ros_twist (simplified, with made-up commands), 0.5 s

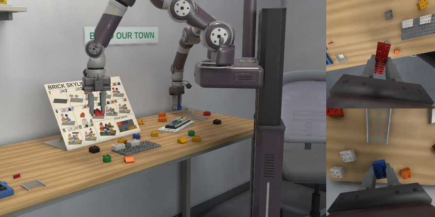R 324 -621 830, 0 0 -100, 36 93 0, 31. L 482 287 982, 0 1 -100, -85 -52 -1, 31. Base. Camera -12 1624 1261, 18 -96 -19, -98 -18 -1

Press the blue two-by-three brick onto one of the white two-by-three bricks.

right_twist: {linear: {x: 0.028, y: 0.215, z: 0.031}, angular: {x: 0.00, y: 0.00, z: 0.38}}
right_gripper: {position: 0.001}
left_twist: {linear: {x: 0.000, y: 0.000, z: 0.000}, angular: {x: 0.00, y: 0.00, z: 0.00}}
left_gripper: {position: 0.000}
cmd_vel: {linear: {x: 0.000, y: 0.000}, angular: {z: 0.000}}
